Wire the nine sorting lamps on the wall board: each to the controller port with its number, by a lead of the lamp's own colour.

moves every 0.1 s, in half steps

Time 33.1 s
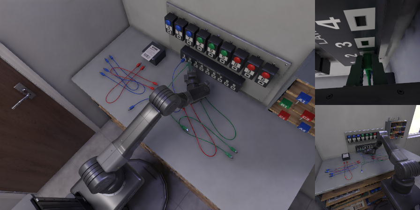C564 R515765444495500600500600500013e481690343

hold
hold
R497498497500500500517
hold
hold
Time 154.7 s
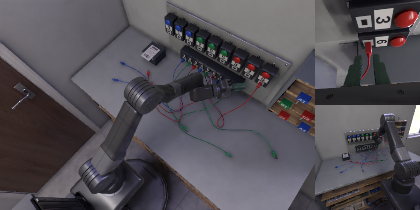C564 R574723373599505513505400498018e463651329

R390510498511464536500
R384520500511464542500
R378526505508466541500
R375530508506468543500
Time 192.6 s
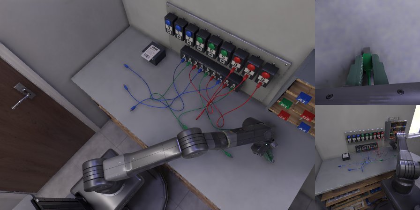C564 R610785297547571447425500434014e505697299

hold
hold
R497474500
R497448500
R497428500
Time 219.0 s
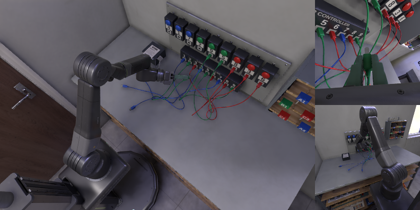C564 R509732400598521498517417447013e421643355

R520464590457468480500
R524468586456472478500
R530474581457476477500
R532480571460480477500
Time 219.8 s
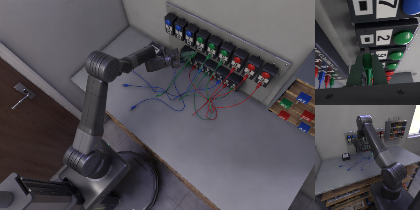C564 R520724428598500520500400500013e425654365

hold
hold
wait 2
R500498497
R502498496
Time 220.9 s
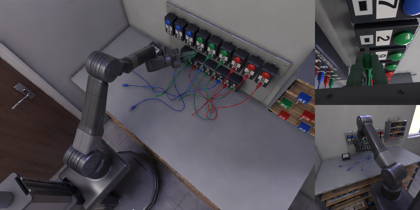C564 R521723429598500520500400500013e426654365

R518498516
R512498513500498500500
R509498510
R512498510
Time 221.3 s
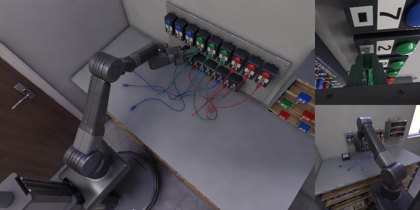C564 R525723433598500521500400500013e427657366

R514498512
R516498515
R515498513
R516498515
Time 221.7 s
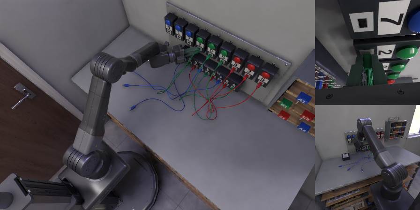C564 R526723434598500520500400500013e428659367

hold
hold
R507498505
R504498502
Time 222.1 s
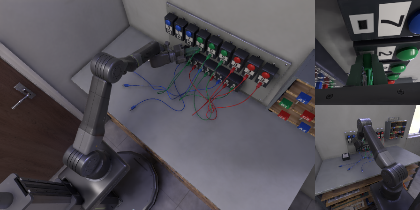C564 R526723435598500520500400500013e428659367

R500498497
R499498496
R497498494
hold
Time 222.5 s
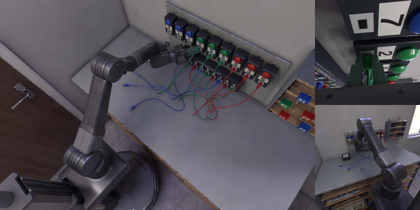C564 R526723435598500521500400500013e428658367

hold
R499498496500500500517
hold
hold
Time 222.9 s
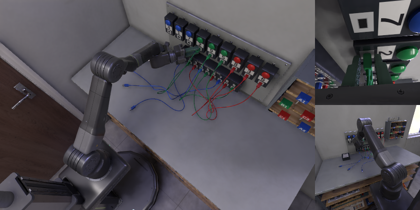C564 R526723434598500521500400500030e428658367

hold
hold
hold
R479500495
R445500487
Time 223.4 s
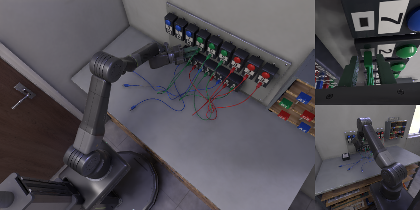C564 R523724434598500521500400500030e427657367

R422498482498494504500
R412498480495486513500
R417502480492474521500
R426508484489464529500
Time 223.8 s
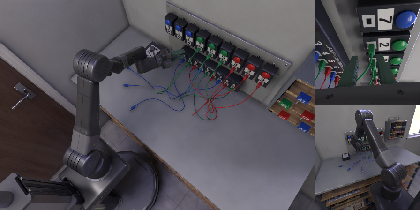C564 R505724430593512535511401506030e418646361

R430516485487458536500
R427524488488456538500
R424530491488454540500
R420536492490456542500
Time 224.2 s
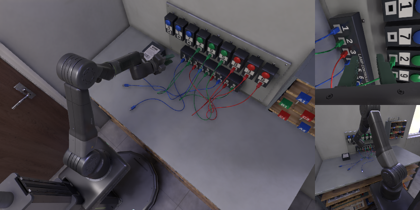C564 R491729428573537558531407520030e413634347

R424534494488460538500
R437532496490466531500
R446528497493472528500
R445532496492472529500
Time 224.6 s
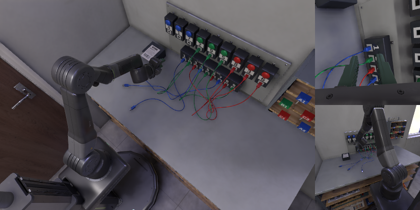C564 R475737427541558570547420538030e412630340

R432538494488466535500
R421546493484462539500
R417548495484460542500
R420550495482460543500
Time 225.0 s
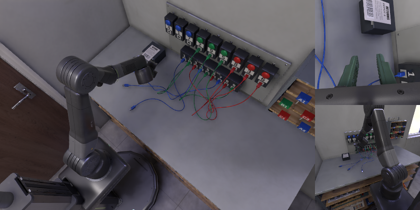C564 R460746427507571570553438558030e415631341

R422548495481460542500
R424546494481460542500
R427544494481458542500
R431542492480458540500
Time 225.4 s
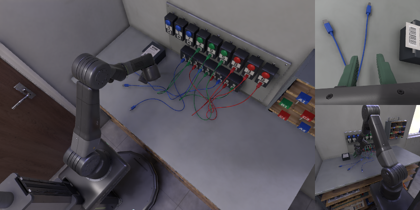C564 R443756425464576554548465581030e422639350

R435542491481458539500
R440538490480458537500
R448532490480460534500
R457528491482462530500
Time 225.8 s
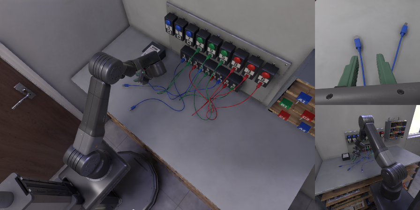C564 R429766424429566523523491597030e429654363

R467522490485468525500
R476514492489476518500
R487504495495488510500
hold
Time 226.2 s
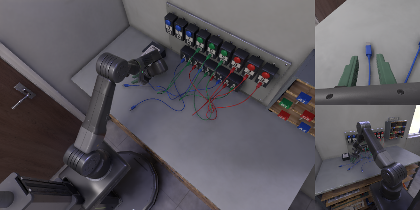C564 R425769422419559507509500600030e431664370

hold
R500500497500500500500
R500496500500500497500
R499480501501502486500
R494472500501502477500
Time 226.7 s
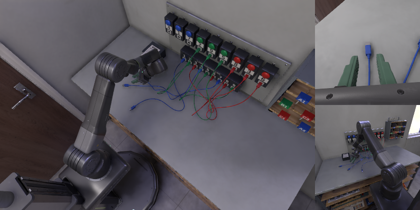C564 R425768423421560507509500600030e429661369

R486488499498498480500
R482508501496496487500
R490510501498498491500
hold
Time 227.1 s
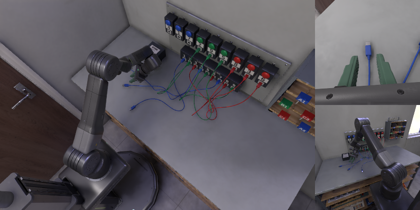C564 R423767423429571506508500600030e423657369

hold
hold
R469528501500500500497
R440556503
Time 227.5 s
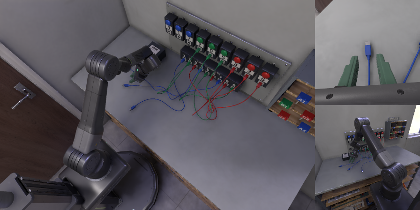C564 R420769423430571506508500600030e422658370

R440564503
R459556502
R476544500
R489532499
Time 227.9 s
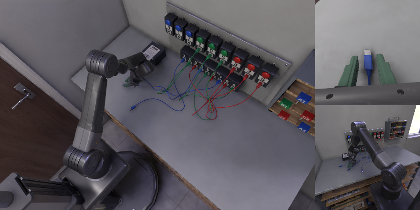C564 R411781424430571505508501600030e419664376

R497522497
R500514497
hold
R499500499
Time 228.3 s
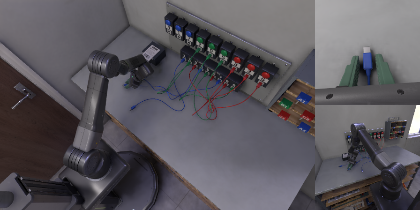C564 R410785424430571506508500600027e420666377

R499498499500500500473
hold
R500498497
hold
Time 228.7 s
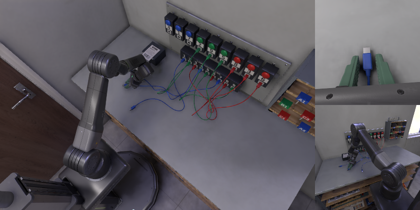C564 R410785424430571505508500600026e420666377

hold
hold
hold
hold
R500470497504496499500
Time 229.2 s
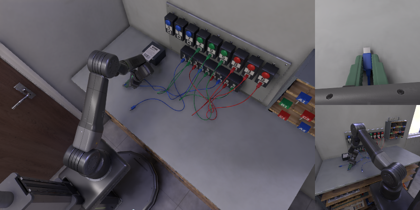C564 R410785424430571505508500600014e420666377

R503444497512490495500
R506444497523478487500
R507458496532466482500
R513464499535460479500
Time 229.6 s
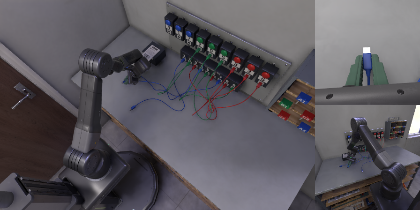C564 R411774424436577507487481597014e416657372

R517464498536458478500
R521466497536458478500
R526464498535458476500
R528464499534458478500
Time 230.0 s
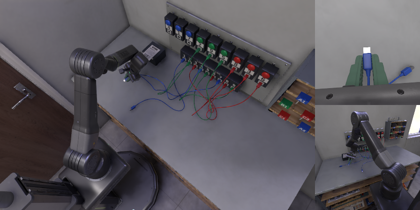C564 R416766424448585510453462580014e412648366

R533464497532458476500
R536466497531458475500
R538466498531456475500
R544466498530456473500
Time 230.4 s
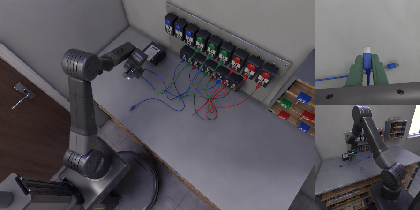C564 R425759424460590516424458549014e410642360

R547466498528456472500
R547466498527456470500
R550466498524454470500
R554466500523454469500
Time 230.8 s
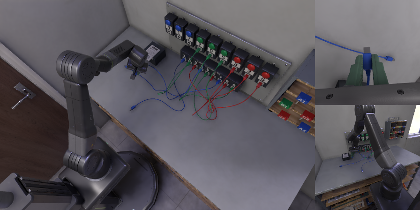C564 R436752424474594523405471512014e409637353

R555468501521454467500
R555468498519454467500
R558466499517454465500
R559468500514454465500
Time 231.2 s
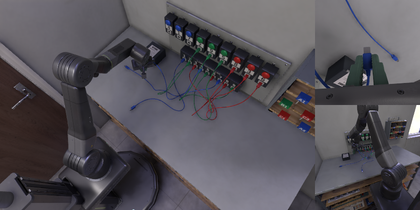C564 R448745425489595530403497475014e409633348

R559470500514454465500
R561470502512456465500
R561470502509456462500
R559470503506454462500
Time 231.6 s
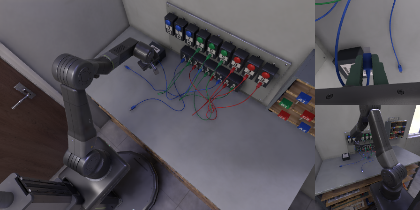C564 R462739425504593536421525444014e410632345

R559470503505454463500
R561472504503454462500
R558474504502456460500
R558474504499456460500
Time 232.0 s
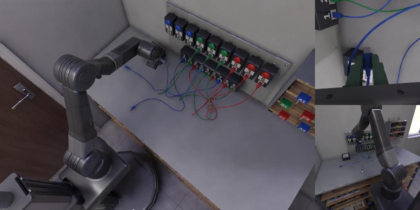C564 R475733427517590541454544423014e412632344

R558474507496456460500
R555478510495456459500
R553480511493456460500
R552480510492456461500
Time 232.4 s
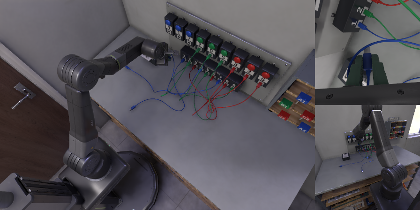C564 R487728429529585544497547412014e415633344

R550480511491456460500
R546482515488458460500
R545484516488458460500
R542486519486458461500
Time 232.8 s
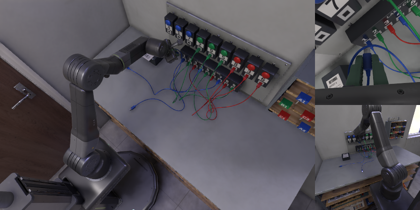C564 R498725433539579548539533414014e418635346

R539488519486458461500
R534490520485460462500
R532492520486464464500
R525494518487470468500
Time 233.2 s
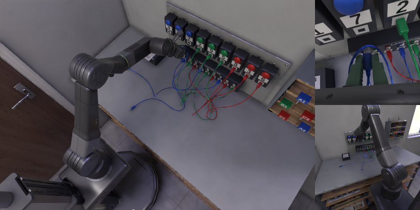C564 R506724438545573551568509427014e421638349

R516496515490476477500
R508496509494486487500
hold
hold
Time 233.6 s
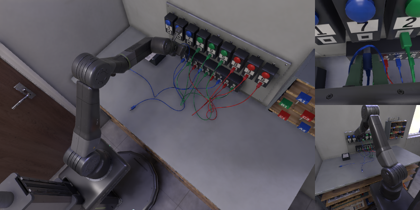C564 R507723440547571552575500433014e422639350

hold
hold
hold
R471496480490500509500
R445494463481500520500
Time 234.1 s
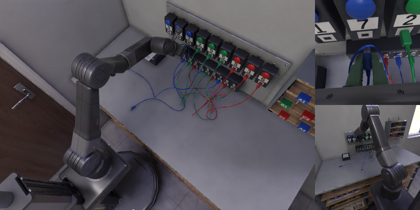C564 R505723438545574550574500433014e421638349

R438490462473500527500
R445494469469500528500
R450496475467500530500
R452494476467500530500
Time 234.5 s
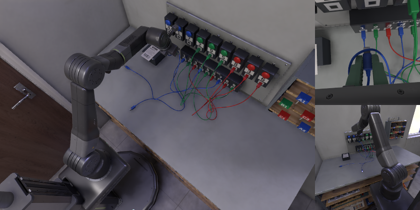C564 R493722431528590532574501433014e418636348

R452492476467500530500
R451492479466500531500
R454492482466500531500
R457492482466500531500
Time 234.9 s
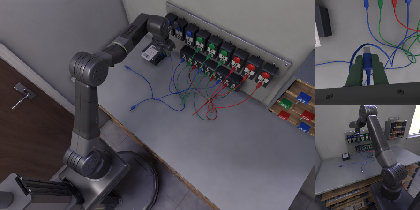C564 R483720427507599509574501433014e420641354

R460492482467500530500
R461494484469500528500
R465494486473500524500
R472494490478500520500
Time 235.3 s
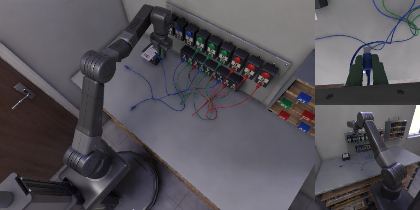C564 R475719424487598486574501433014e423649362

R485496492487500512500
R496500496497500503500
R510500499509500492500
R521502505518500484500
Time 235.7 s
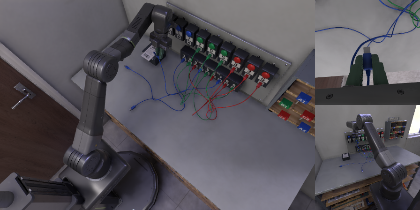C564 R474719424484597483574500433014e424651363

R529502508525500477500
R535504509530500473500
R539504510531500472500
R542504513533500470500
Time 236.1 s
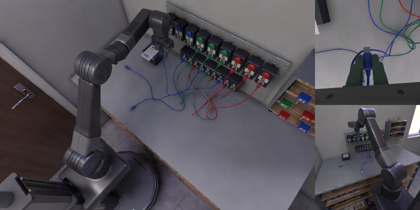C564 R481720427502600503574500433014e420643356

R545504516534500469500
R546504515534500469500
R545504516533500470500
R546504518533500470500
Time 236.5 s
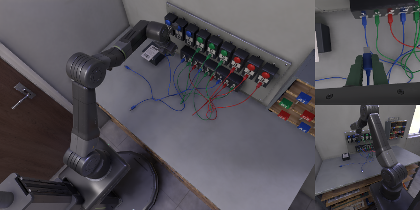C564 R491722430524593527574500433014e418637349

R550504522534500472500
R553504525534500472500
R555504531530500473500
R555504534525500477500
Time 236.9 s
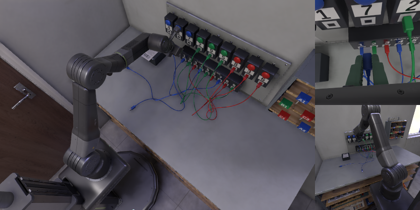C564 R502723437542577548575501433014e420637349

R536502522515500487500
R511500506
hold
hold
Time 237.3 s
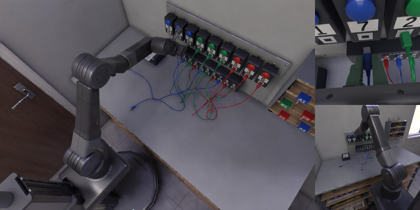C564 R507723440546571553575501434014e422639350

hold
R509500510
R517500522500502497500
R517502522
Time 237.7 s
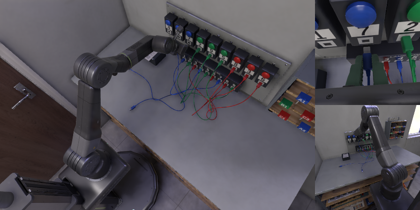C564 R509723442547571552574500433014e423641352

R512500513
R511496509
R511496512
R513500515
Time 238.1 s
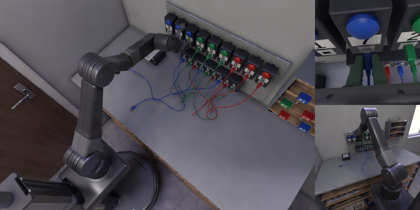C564 R512723445547571552574500433014e425644355

R516500518
R516500515
R516500515
R512500513
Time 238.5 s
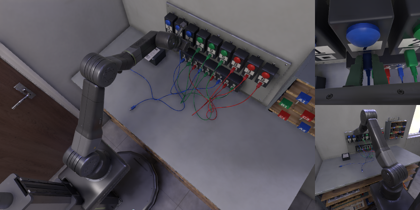C564 R513723446547572551574500433014e426646356

R509500510
R507500507
R503500503
R500500500
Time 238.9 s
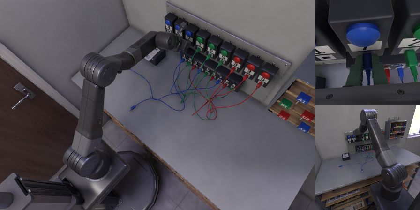C564 R513723446547572552574500433014e426646356

R497500497
hold
hold
R499500496500500500516
hold
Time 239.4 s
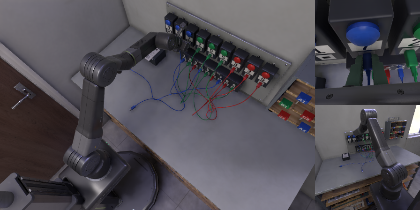C564 R513723446547571552574500433014e426645355

hold
hold
hold
R499496499
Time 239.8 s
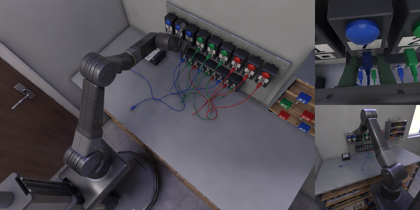C564 R513724446547571552574500433030e425645355

R496492496
R483472481
R469452463501502501500
R460440453504508507500
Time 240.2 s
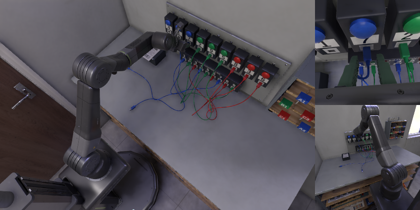C564 R508717441547571552573501432030e422640351

R458444454506516513500
R462462461510526523500
R466482469514536533500
R469496472512540537500
